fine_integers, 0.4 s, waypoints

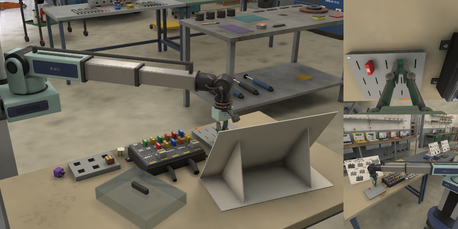R 661 -654 40, 0 0 -100, -100 1 0, 8. Base. Camera -210 -1816 812, 44 79 -42, 87 -49 -2
66113,-65416,4030,-22077,22342,-46,768,0,0,0

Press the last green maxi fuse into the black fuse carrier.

63534,-65118,9225,-22079,22341,-47,0,8,-1,4
